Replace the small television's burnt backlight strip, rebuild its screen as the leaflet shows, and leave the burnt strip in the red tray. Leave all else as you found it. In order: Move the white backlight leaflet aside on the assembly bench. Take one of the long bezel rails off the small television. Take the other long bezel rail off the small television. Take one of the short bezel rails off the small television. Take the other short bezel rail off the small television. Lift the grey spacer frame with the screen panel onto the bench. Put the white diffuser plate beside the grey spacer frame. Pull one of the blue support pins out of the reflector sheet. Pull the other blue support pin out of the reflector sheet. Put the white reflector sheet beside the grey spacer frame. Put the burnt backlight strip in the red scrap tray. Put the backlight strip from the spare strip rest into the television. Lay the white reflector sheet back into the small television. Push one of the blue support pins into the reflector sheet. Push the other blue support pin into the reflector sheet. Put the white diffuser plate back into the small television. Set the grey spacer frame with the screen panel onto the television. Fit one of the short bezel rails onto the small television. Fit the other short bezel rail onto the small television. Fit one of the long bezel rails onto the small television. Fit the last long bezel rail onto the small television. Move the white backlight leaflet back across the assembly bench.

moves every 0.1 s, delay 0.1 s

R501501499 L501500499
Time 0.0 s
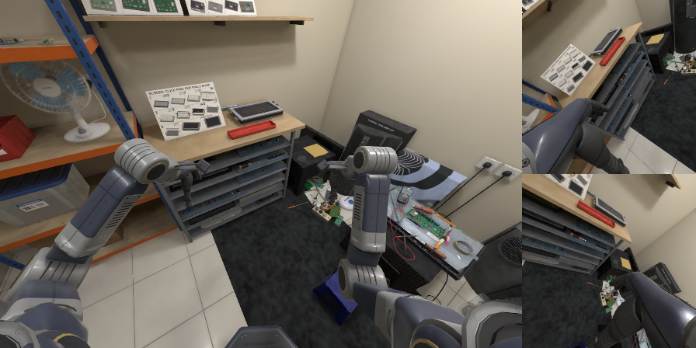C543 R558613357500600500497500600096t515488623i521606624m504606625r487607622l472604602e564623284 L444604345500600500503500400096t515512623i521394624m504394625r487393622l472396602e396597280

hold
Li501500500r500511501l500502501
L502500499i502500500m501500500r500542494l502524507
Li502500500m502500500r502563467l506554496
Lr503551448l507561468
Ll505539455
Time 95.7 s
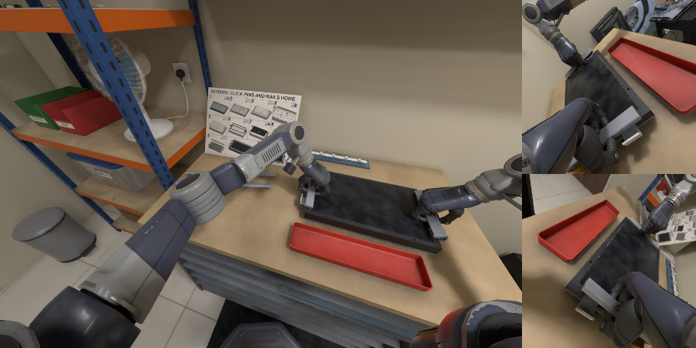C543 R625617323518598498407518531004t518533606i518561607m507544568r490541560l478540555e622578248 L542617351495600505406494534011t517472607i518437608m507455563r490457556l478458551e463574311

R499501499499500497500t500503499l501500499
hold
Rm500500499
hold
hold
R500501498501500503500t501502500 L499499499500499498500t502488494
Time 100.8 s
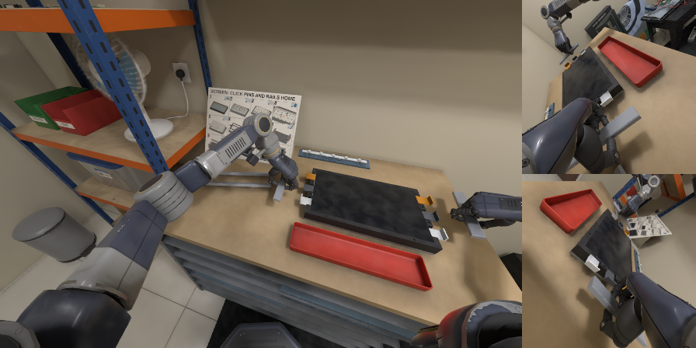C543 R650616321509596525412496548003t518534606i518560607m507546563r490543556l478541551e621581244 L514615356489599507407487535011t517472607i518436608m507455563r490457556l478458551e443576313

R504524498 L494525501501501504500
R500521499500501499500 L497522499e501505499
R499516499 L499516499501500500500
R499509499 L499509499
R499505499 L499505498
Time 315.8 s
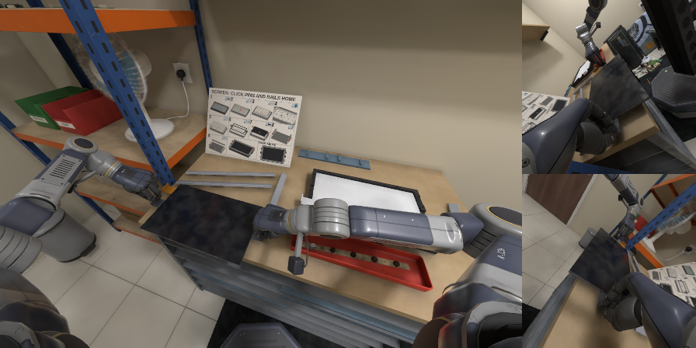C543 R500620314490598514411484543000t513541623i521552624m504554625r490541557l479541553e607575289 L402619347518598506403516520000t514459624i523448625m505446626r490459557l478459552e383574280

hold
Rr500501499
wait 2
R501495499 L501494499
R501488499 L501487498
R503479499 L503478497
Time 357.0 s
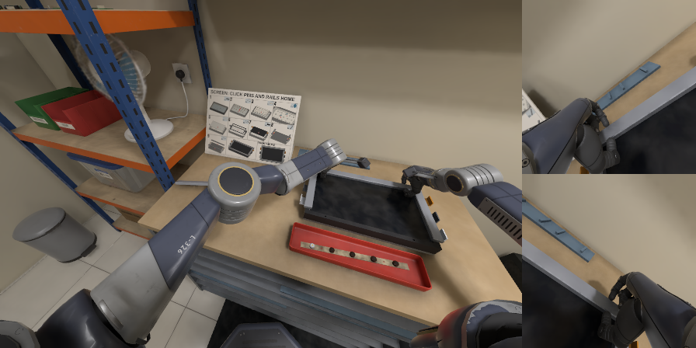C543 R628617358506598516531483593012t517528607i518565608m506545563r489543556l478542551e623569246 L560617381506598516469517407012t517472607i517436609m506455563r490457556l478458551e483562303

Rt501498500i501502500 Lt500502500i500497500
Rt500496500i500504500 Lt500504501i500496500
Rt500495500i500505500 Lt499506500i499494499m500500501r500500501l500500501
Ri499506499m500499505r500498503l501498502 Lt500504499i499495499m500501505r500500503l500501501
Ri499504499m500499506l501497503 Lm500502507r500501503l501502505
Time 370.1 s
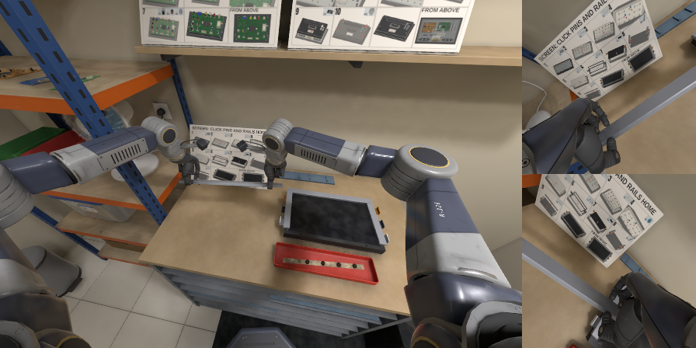C543 R506617360498594466505534594012t517528607i517565608m506545563r489543556l478542551e575559313 L434616365498594466495466406012t517472607i518435608m506455563r490458556l478458551e392550290

B498509428
B498509424
B499510422
B499510420
B498510419
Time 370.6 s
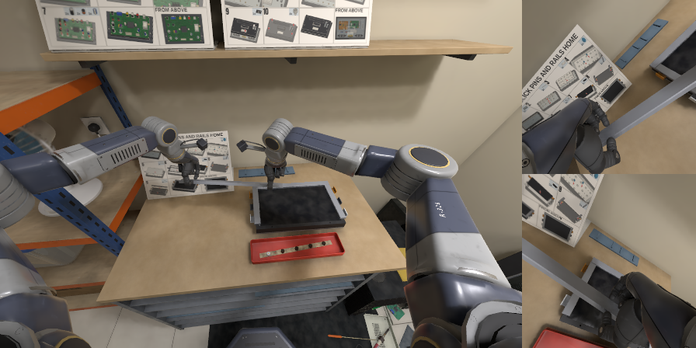C543 R506617360498594466505534594012t517528607i517565608m506545563r489543556l478542551e575559313 L434616365498594466495466406012t517472607i518435608m506455563r490458556l478458551e391550290

B498509420
B498509423
B499509426
B498509430
B498508435
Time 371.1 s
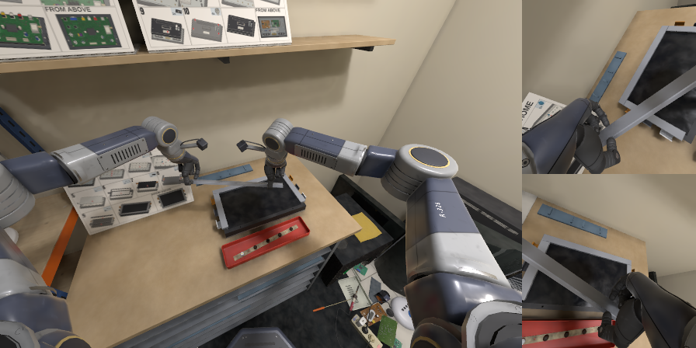C543 R506617360498594466505534594012t517528607i517565608m506545563r489543556l478542551e574559313 L434616365498594466495466406012t517472607i518435608m506455563r490458556l478458551e391550290

B499507442
B499506450
B499505458
B499504466
B500503475
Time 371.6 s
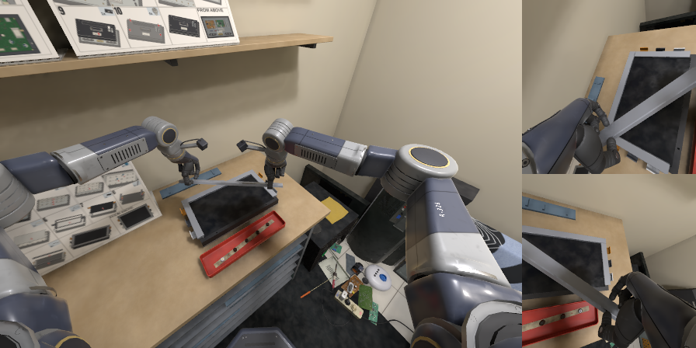C543 R506617360498594466505534594012t517528607i517565608m506545563r489543556l478542551e574559313 L434616365498594466495466406012t517472607i518435608m506455563r490458556l478458551e391550290

B500502485
hold
hold
hold
hold
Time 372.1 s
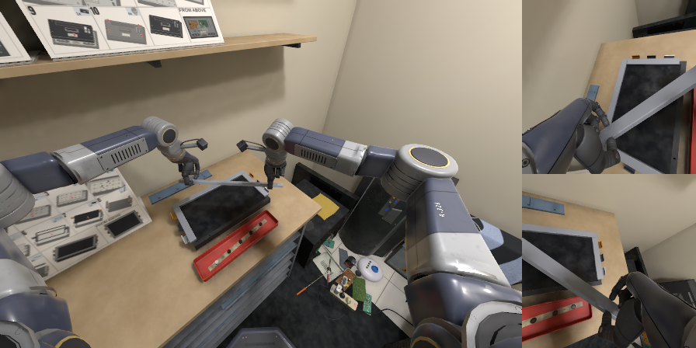C543 R506617360498594466505534594012t517528607i517565608m506545563r489543556l478542551e575559313 L434616365498594466495466406012t517472607i518435608m506455563r490458556l478458551e391550290

L501500499
hold
hold
R501503500501499500500 L501502496501499500500
R501506501502497501500 L501504493502497501500
R501510501504495501500 L501506489504495501500
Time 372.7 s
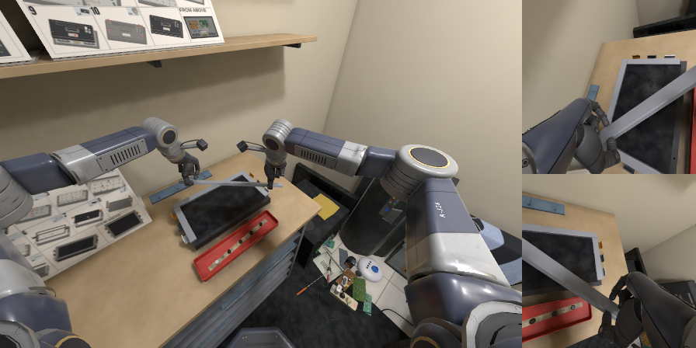C543 R506617361498594467504533594012t517528607i517565608m506545563r489543556l478542551e575559313 L434617364498594467496467406012t518472607i518435608m506455563r490458556l478458551e391550290

R501513503505493501500 L501509485505493501500
R500515504506491502500 L501511483506491502500
R500516505507491502500 L502512483506491503500
R500516505507491502500 L503513482507491502500e496493493
R500516505506491502500 L503513482507491502500
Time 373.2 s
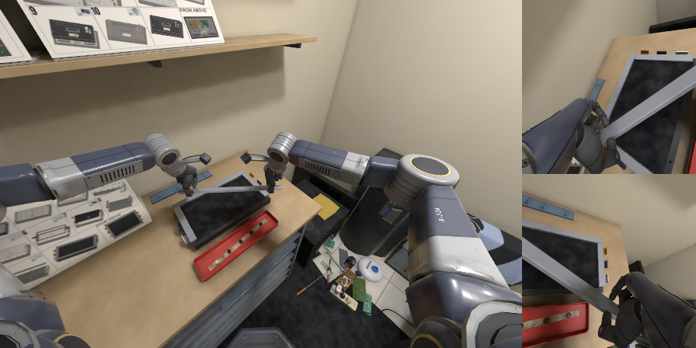C543 R506625364500597476489523597012t517528607i517565608m506545563r489543556l478542551e578564312 L434622357499597477511477403012t517472607i518435608m506455563r490458556l478458551e387548285

R499515504506491502500 L504513482506491502500
R499515504507491502500 L504514482506491502500
R499515505507491503500e505509497 L505514482506491502500
R498515505506491503500e503508498 L505514482506490502500
R498514505507491502500 L505515482506490502500
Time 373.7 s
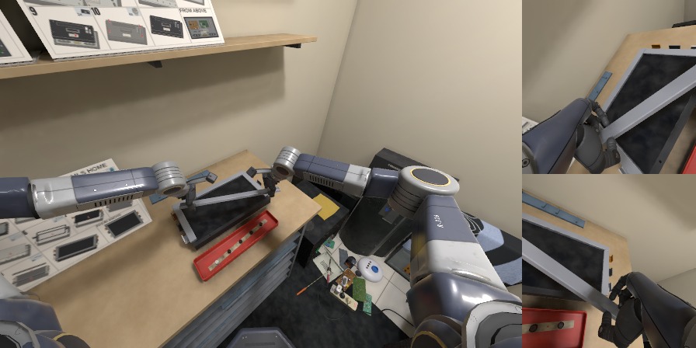C543 R505633368499599488472511595012t517528607i517565608m506545563r489543556l478542551e582570310 L436629348499599489528489405012t518472607i518435608m506455563r490458556l478458551e385547283

R497514504507491502500 L505515483506491502500e504508507
R497514504506491502500 L506515483507491502500e505510509
R497514504507491502500 L507516483507491502500e505514510
R497513504507491502500 L507517483506491502500e507516512
R496513504507491502500 L507516483506491502500
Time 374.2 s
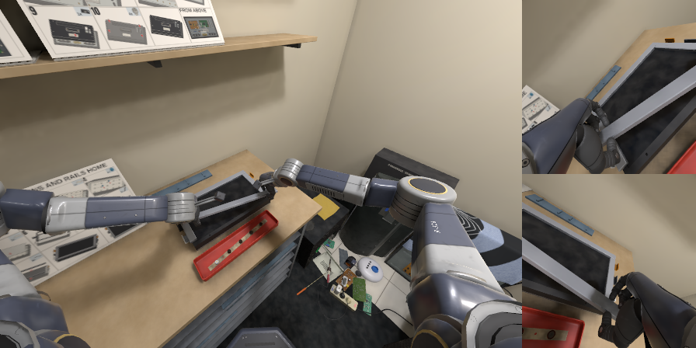C543 R503640371496600500455498589012t517528607i517565608m506545563r489543556l478542551e584575308 L439638339496600501544502410012t517472607i518435608m506455563r490458556l478458551e387553286

R496513504506491502500 L507516484506491502500
R496513503506491502500 L508517484506491502500
R496512503506492502500 L507518485506491502500
R496514502506493502500 L507518487505492502500
R497516501504495502500 L505519491503495502500e513519510
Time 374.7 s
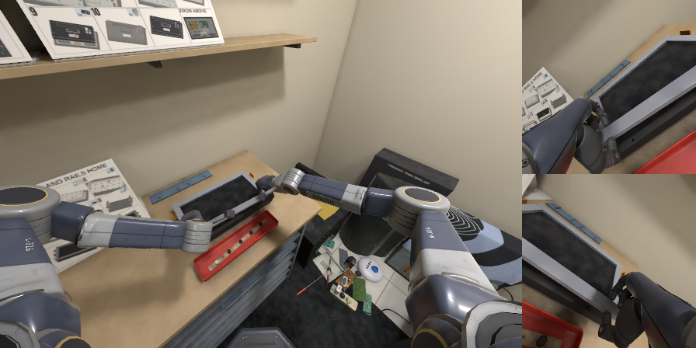C543 R500647374492599510441487580012t517528607i517565608m506545563r489543556l478542551e584581306 L442647332492599511558514420012t518472607i518435608m506455562r490458556l478458551e392565292

R499517499502497501500 L502518495502497501500e510512507
R499513499 L500514498
R499508499 L500510498
R500504499
hold
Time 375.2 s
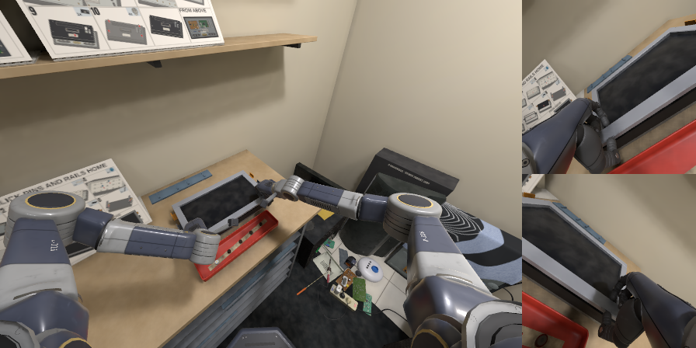C543 R499654375490599512438484577012t517528607i517565608m506545563r489543556l478542551e583586305 L443654330490599513561516423012t518472607i518435608m506455562r490458556l478458551e396572295

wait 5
L500501499
hold
hold
hold
R500502498 L500502499
R500504498 L499504499501500501500
R501506498501501500500 L499506499
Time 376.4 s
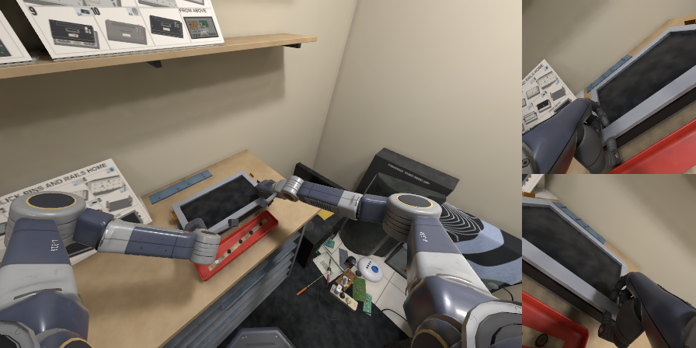C543 R499654375490599513438484577012t517528607i517565608m506545563r489543556l478542551e583586305 L443654330490599513561516423012t518472607i518435608m506455563r490458556l478458551e396573295

R501506498 L500506499
R500505499 L500506499t500493496i501508497r500499499
R500505500 L499507500
R500505499 L499505499
R500504499 L499504499
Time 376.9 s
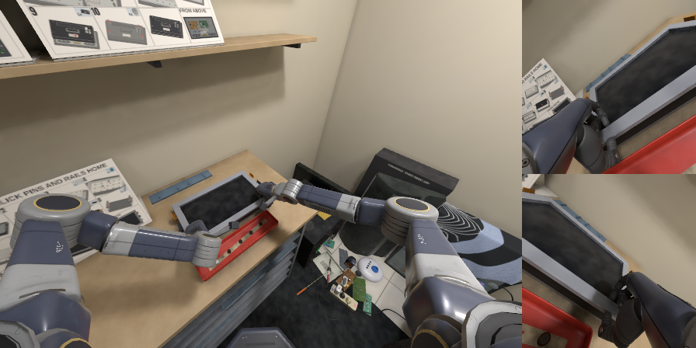C543 R499657375491599513439484577012t517528607i517565608m506545563r489543556l478542551e582588304 L443657330490599514561517423012t518472607i518435608m506455563r490457556l478458551e397575295

R500503499
hold
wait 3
R500501499 L500501500
hold
hold
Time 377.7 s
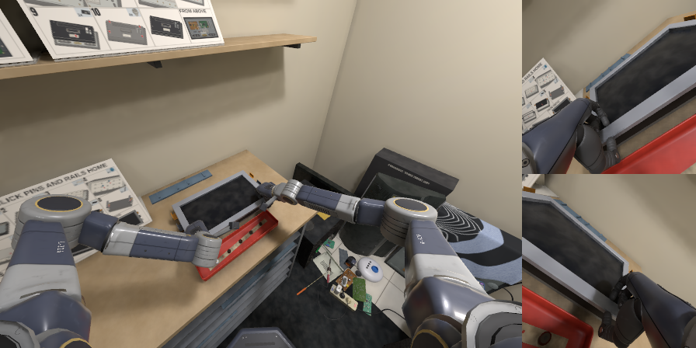C543 R499657375491599514439483577012t517528606i517565608m506545563r489543556l478542551e582589305 L443657331489598514561517423012t518472606i518435608m506455562r490457556l478458551e397575296

hold
R500500499 L500501499
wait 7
Rt500508496i502490496 Lt500492496i501511495
Rt501515493i503484492m500500501r500500501l501500501 Lt500486493i502516492m500501501r500500501
Rt502520489i504479488 Lt501481491i503520489
R502502501 L501502501t502481490
R503504503t502522489i504478488r500501499 L502504503t502480490i504521488r499500500
R506504508t501521489i503479488m500500499l500500499 L506504509t501481490m500499499
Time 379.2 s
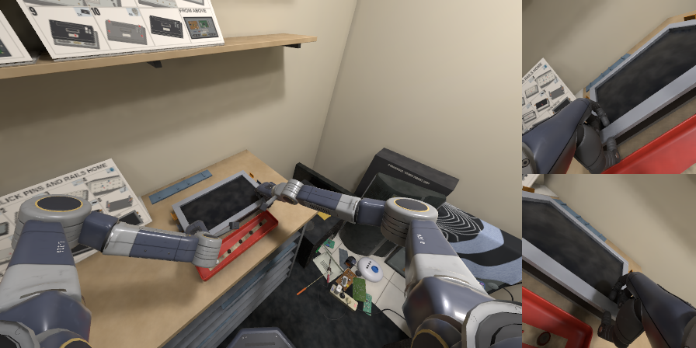C543 R500657375490599513439484578012t518528607i519565608m506545563r490542557l478542552e582588305 L443657330489598514561517423012t518472607i519435609m506456563r490457557l478458551e397575296

R510504514 L511504516i502520489r500500499
R516505523500500500500i503480488 L516504524
R520505529t501520490i504481489 L518504529e515502511
R522505529500500500500t501519490 L520504529t503482492i502519489e517501512
R523504528i504482489 L521504529e519502512
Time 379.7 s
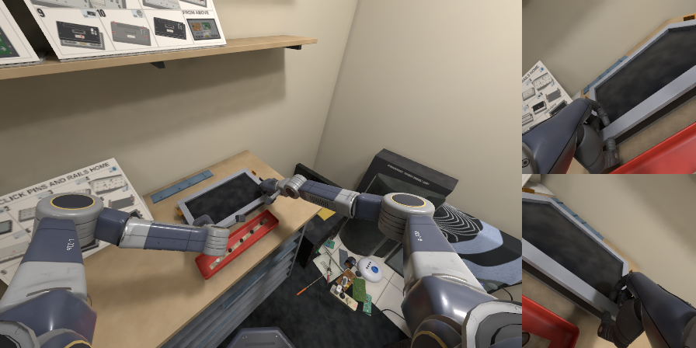C542 R504657383490599513438483577012t518528607i517565609m506545563r490543556l478542551e581586308 L448657338489599513562517423012t516472606i520436609m506455562r490457556l478458551e402577301

R522504527t501518491i504482490 L521504528500500500500e519504511
R522504527 L520504527e520503511
R521504526500500500500t500518491 L519504526501500500500e519502510
R520504524 L518504525e519502509
R517504519 L515504521
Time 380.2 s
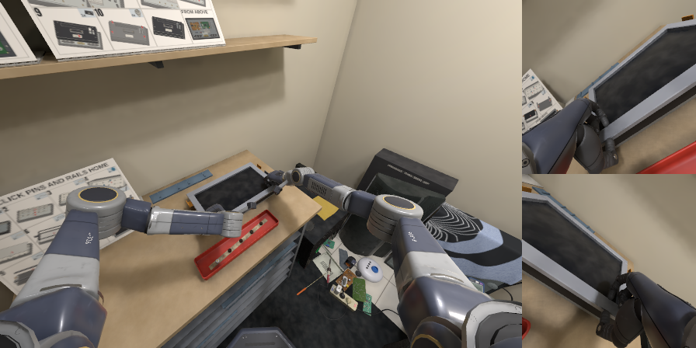C543 R512657396489599513438483577011t520528607i521564609m506545563r490543556l478542551e575590309 L456657350489599513563517424012t515472606i517435609m506455562r490457556l478458551e412578306

R513504513 L512503516
R510504507 L508503511
R507504503
hold
Rt498516492
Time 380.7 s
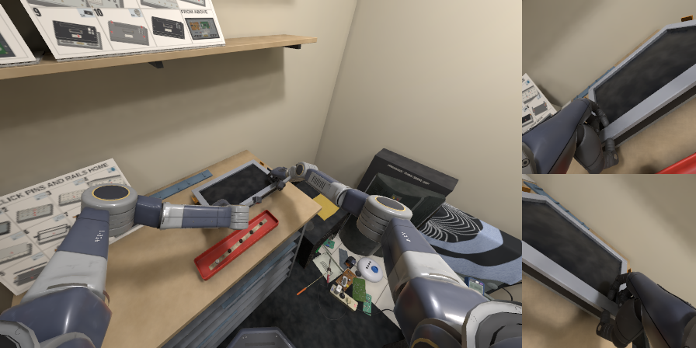C543 R516657401489599513438483577011t520528607i521565609m506545563r490543556l478542551e572591309 L460657355489599513563517424012t515472606i517436609m506455562r490457556l478458551e416579307

hold
R506504502500499499500
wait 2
Rt498518491i500481489 Lt504480490i504520487
R506504501t499521488i501478486 Lt505478489i505522486
Rt500522488
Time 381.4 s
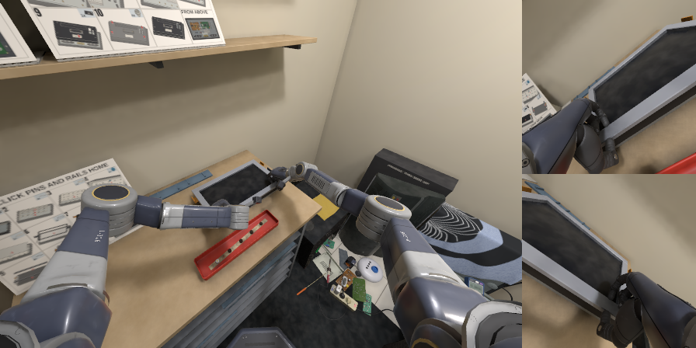C543 R515657401490599513437484576011t519528607i519565609m506545563r490543556l478542551e571591309 L460657355489599513563517424012t515472606i518436609m506455562r490457556l478458551e416579308

R508505503t501522488 L504505505
R508507503 L504506504
R508510503 L504509504
R509512502 L504512504
R509514502 L504513504
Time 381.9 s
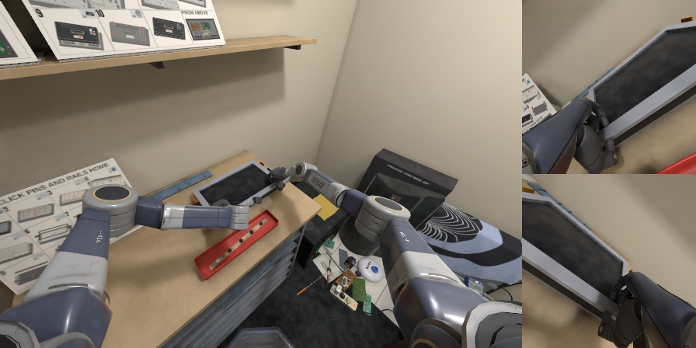C542 R515658401489599513437483576011t518529607i517565609m506545563r490543556l478542551e571592310 L460658356489598514563518424012t515472606i517435609m506455562r490457556l478458551e416579308

R509515503 L505514504
hold
hold
R508512502 L504511503
R507509502 L503508503
